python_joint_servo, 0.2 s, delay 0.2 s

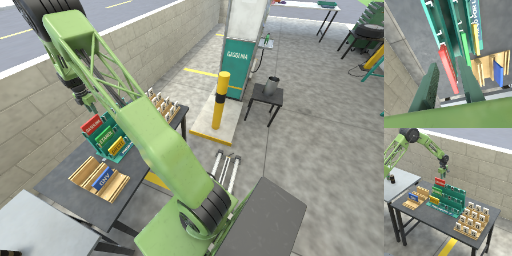R joints -1 46 93 0 41 -105, 925 12 308, -1 0 -100, -96 -27 1, 34. Torso joints 815. Base. Camera -8 140 966, 44 -50 -75, -75 -66 0
arm.servo_j([-0.011, 0.811, 1.622, 0.002, 0.715, -1.840])
arm.gripper.move(0.034)
torso.move(0.815)
base.move(0.000, 0.000, 0.000)

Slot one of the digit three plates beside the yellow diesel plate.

arm.servo_j([-0.011, 0.810, 1.624, 0.005, 0.715, -1.841])
base.move(0.025, -0.076, -0.164)
